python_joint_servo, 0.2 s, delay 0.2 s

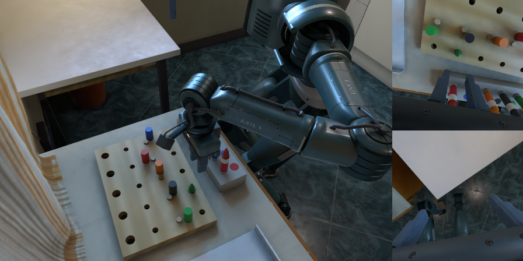R joints 109 51 -90 119 -73 97 -111, 372 -187 222, 0 0 -100, 0 -100 0, 110. L joints 92 91 -89 121 93 -93 51, 331 404 133, -1 -1 -100, 36 -93 1, 28. Torso joints 247. Base. Camera 375 849 727, -6 -67 -74, -100 7 1
right.servo_j([1.895, 0.893, -1.571, 2.083, -1.268, 1.689, -1.933])
right.gripper.move(0.110)
left.servo_j([1.614, 1.593, -1.545, 2.120, 1.617, -1.630, 0.896])
left.gripper.move(0.028)
torso.move(0.247)
base.move(0.000, 0.000, 0.000)

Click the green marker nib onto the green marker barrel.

left.servo_j([1.499, 1.554, -1.621, 2.049, 1.519, -1.460, 0.863])
